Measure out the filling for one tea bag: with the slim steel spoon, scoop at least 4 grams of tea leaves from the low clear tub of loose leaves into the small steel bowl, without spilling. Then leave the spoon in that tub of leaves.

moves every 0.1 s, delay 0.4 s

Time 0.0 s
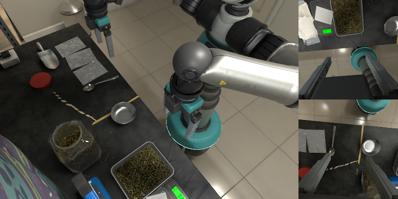C556 R458634397501600500559500419080e477586461 L518625316499600500441499581080e585577309

hold
R500502500 L500502500
R500507500e500507500 L500507500e500507500
R500513500e500514500 L500514500e500514500
R500519500e500519500 L500519500e500519500
R500524500e500522501 L500524500e500522499
R500526500e499523501 L500526500e500523499
R500523500e500522500 L500523500e500522499
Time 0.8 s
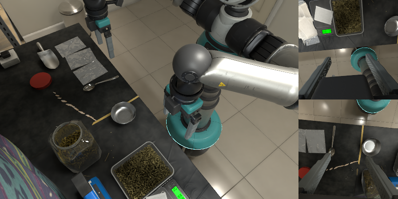C556 R458637397500600500559500419080e477587461 L518627316499600500441499581080e585578309

R500520500e500521500 L500520500e500521500
R500520500e500521500 L500520500e500521500
R500521500e500521500 L500520500e500520500
R500521500e500520500 L500521500e500520500
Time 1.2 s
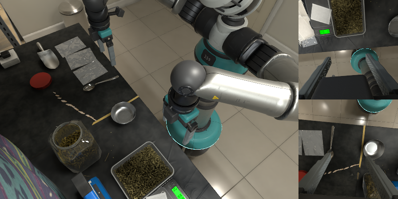C556 R458647397501600500559500419080e476596461 L518638316499600500441500581080e585588309

R500521500e500520500 L500520500e500520500
R500520500e500520500 L500520500e500520500
R500519500e500520500 L500519500e500520500
R500519500e500520500 L500520500e500520500
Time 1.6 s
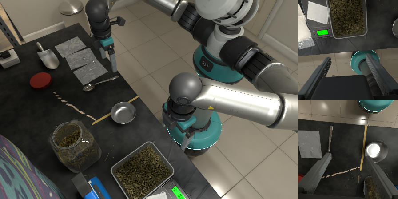C556 R458656397500600500559500419080e476605461 L518646316499600500441499581080e585597309

R500519500e500520500 L500519500e500520500
R500519500e500519500 L500519500e500519501
R500516500e501518499 L500515500e500518502
R500509500e501513499 L500509500e500513502
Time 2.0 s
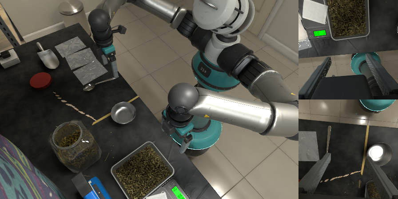C556 R458664397500600500559500419080e476613461 L518655316499600500441499581080e585605308

R500503500
hold
hold
hold
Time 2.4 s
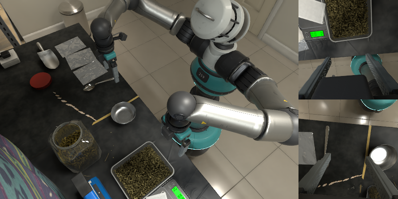C556 R458672397501600500559500419080e476622461 L518662316499600500441499581080e585613309

hold
R500501501500502500460 L502500498500499500500
R499501501501505499460 L506498494500498500500
R498502502501512497460 L516494485500496500500
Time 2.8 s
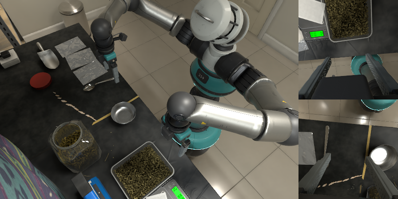C556 R458672397500600500559500419080e477623461 L518662316499600500441499581080e585615309

R498504504502521495465 L525489476500494500500
R498505506502528494500 L534485467500492500500
R497506506502533493500 L540483462500490500500
R497506505501535492500e500501502 L540484462500490500500e530505498
R496506505501536491500 L535485467499491499500
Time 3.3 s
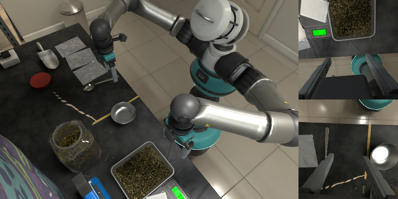C556 R458672397502600501551500414062e476623460 L522661313499600500439499579080e588615308

R495506504499536492500 L527488475499493499500
R495507504498536492500 L519492481500495499500
R495507504497536492500 L511495489500497500500
R494507504496536493500 L505498495
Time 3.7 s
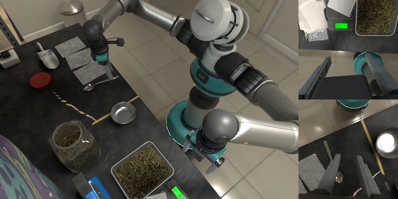C556 R456675400513599501507500400036e476624460 L538655298498600501429498570080e601619307

R494507503494536494500e506508523 L502499499
R494507503493536494500e508509526
R493507503493535495500e510511528 L500500500
R492507503493535496500
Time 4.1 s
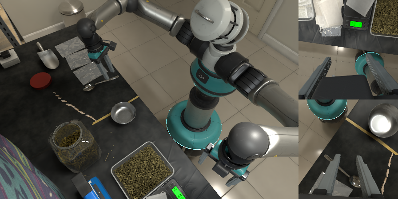C556 R454677401523597489455500411036e476628465 L547651290499600501423499564080e606620307

R491507503492536497500
R490508504492536498500
R490509504491536499500
R489509504491536500500
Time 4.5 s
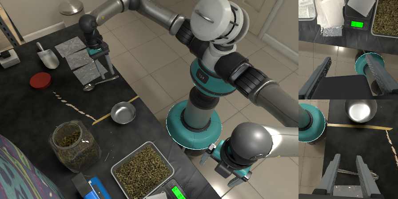C556 R451680403520593469416500446036e479632476 L547650290499600500423499564080e607620307

R488510506492536501500
R488511507492536502500
R488512507492536503500
R488513508493536504500
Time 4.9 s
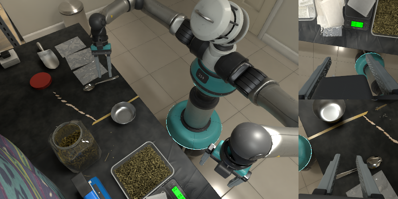C556 R447684404502588452400500496036e485639488 L547651290499600500423499564080e607620307

R489513508494534505500
R490513509494530505500
R492514508496523504500
R494513506498516503500
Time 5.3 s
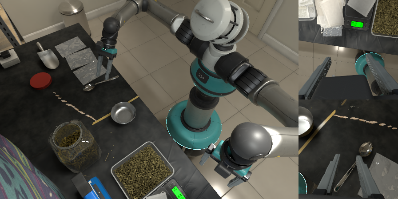C556 R442688406472581448412500547036e491647496 L547651290499600500423499564080e607620307

R496508503499510502500
R498504501499505501500
hold
hold
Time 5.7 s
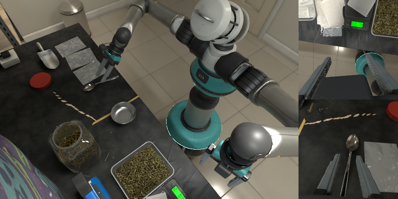C556 R438694410447575460440500580036e492650498 L547651290499600500423499564080e607620307

hold
R500501501
R500503501
R500505500
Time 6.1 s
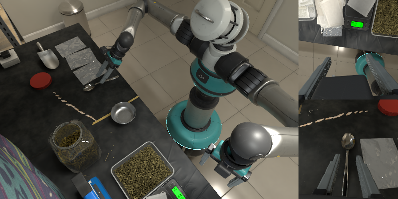C556 R437697410442573464447500585036e491650497 L547651290499600500423499564080e607620307

R500506500
R500506500500499500500
R501505500
R500505500
R500505500
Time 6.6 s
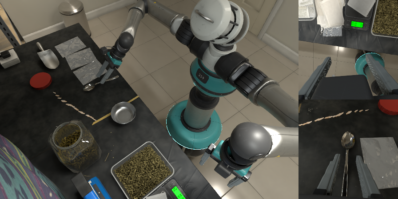C556 R437698411442573464447500585036e491650497 L547651290499600500423499564080e607620307

R500505500
R500505500
R500506500
R500506500
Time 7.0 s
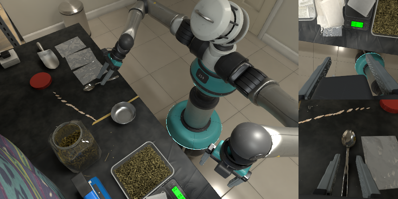C556 R437700410443573464447500585036e491650497 L547651290499600500423499564080e607620307

R500505500
R500505500
R500505500
R500500500
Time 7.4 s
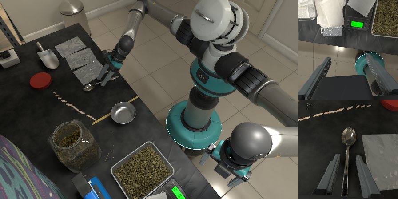C556 R437703411443573464447500585036e491650497 L547651290499600500423499564080e607620307

hold
hold
hold
hold
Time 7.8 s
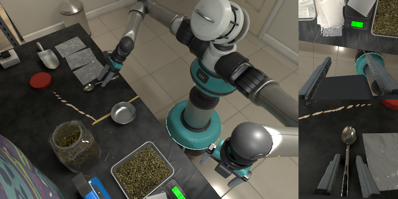C556 R437704411442573463447500585036e491651497 L548650290499600500423499564080e607620307

hold
R500500500500500500484
hold
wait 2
R500499500500500500480
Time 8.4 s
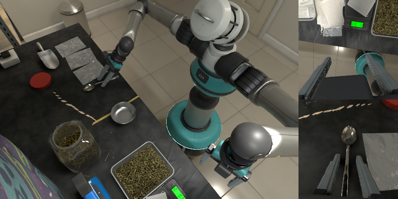C556 R437704411443573464447500585036e491651497 L547651290499600500423499564080e607620307

hold
R500500500
hold
hold
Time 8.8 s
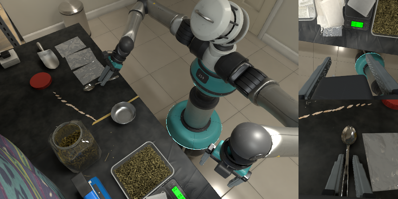C556 R437704411443573464447500585016e491651497 L547651290499600500423499564080e607620307

hold
R501497500
R502491498
R507478491501498498500
R514468482503496496500
R523465471504493494500
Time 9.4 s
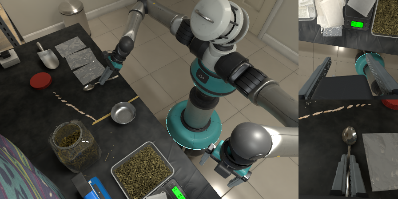C556 R437704411442573464447500585006e491651497 L547651290499600500423499564080e607620307

R530466462505491492500
R534470456507490491500e476462460
R535474454508490491500e479458454
R536478453508490491500e483462450
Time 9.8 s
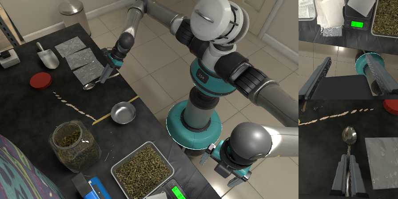C556 R441695407446576464444500583006e489648494 L547651290499600500423499564080e607620307

R536481452507490491500e488466447
R535485451508490491500e492470443
R534486450508490492500e496475441
R535488450508489492500e500481438
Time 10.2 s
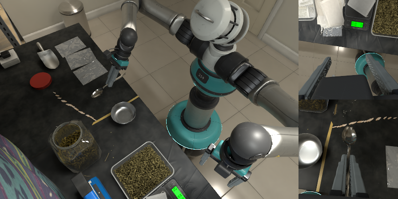C556 R453684392458584465435499576006e480633478 L547651290499600500423499564080e607620307

R535489449508489493500e505485437
R534491449509490494500e510489434
R534493448509490494500e515495432
R534495448509490494500e521500432
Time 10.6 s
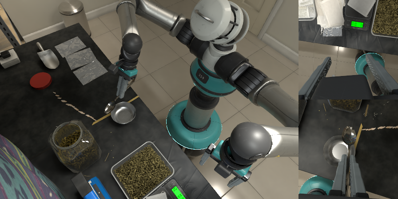C556 R470675369476593472423499564006e477619453 L547651290499600500423499564080e607620307

R534497448509491495500
R531499451508492496500
R527502456506493496500
R521503466504495497500
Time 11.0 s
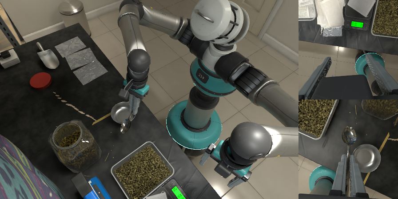C556 R484672351488598482415499553006e482615425 L547650290499600500423499564080e607620307

R515503476503497499500
R508502486502498500500
R503501494
R500500498
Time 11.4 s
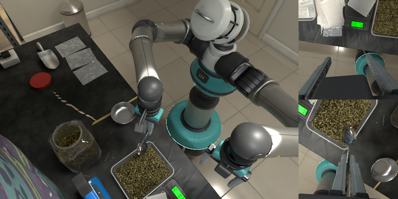C556 R500671328498600495408500540006e496619398 L547651290499600500423499564080e607620307

hold
hold
hold
R500505500
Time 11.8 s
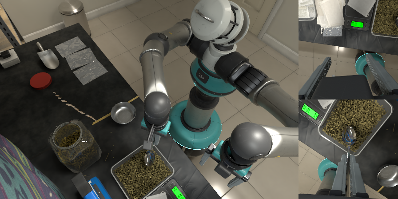C556 R504672321499600499407500537006e504622388 L547651290499600500423499564080e607620307

R499510499
R498515498
R498517496
R499520495499500500500
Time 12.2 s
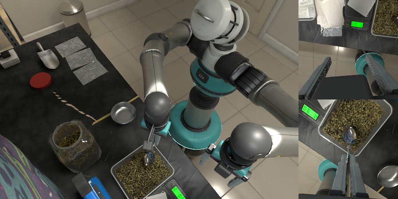C556 R504672321499600498407500537006e505622388 L547651290499600500423499564080e607620306

R498522494
R497521494498500501500
R497519493497500501500
R496514491495500502500
